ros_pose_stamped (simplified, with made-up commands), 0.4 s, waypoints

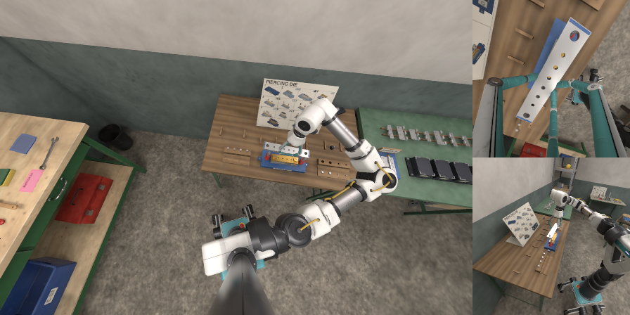R 400 -370 165, 1 0 -100, -88 47 -1, 34, tips 0 -37 199, 8 13 196, -11 13 196. Base. Camera 136 -27 939, 36 -9 -93, -26 -97 -1
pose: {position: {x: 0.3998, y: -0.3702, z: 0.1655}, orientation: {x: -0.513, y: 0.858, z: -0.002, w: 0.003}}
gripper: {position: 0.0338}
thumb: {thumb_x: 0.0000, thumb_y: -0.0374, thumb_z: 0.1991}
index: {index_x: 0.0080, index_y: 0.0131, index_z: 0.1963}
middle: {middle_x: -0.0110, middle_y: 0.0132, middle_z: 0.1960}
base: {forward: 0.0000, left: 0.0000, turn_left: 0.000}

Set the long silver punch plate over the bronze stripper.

pose: {position: {x: 0.3836, y: -0.3897, z: 0.1383}, orientation: {x: -0.546, y: 0.838, z: -0.004, w: -0.001}}
gripper: {position: 0.0189}
thumb: {thumb_x: 0.0000, thumb_y: -0.0067, thumb_z: 0.1915}
index: {index_x: 0.0054, index_y: -0.0114, index_z: 0.1903}
middle: {middle_x: -0.0087, middle_y: -0.0061, middle_z: 0.1918}
base: {forward: 0.0000, left: -0.0001, turn_left: 0.000}
